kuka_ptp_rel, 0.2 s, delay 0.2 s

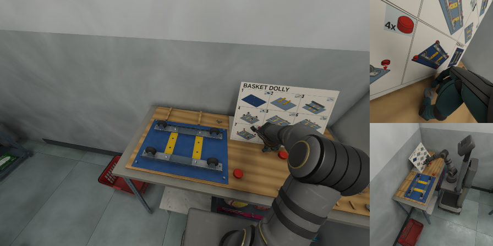R joints 23 26 13 108 -62 40 100, 501 -169 890, 0 0 -100, 43 -90 0, 15, tips 14 20 90, 14 59 91, 5 37 63. Torso joints 521. Base. Head 11 45. Camera 20 174 1496, 69 14 -71, 19 -98 0

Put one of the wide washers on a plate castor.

GRIP(9.2)
SET_thumb({thumb_x 0.0, thumb_y 5.1, thumb_z -0.2})
SET_index({index_x 0.1, index_y -4.2, index_z 0.3})
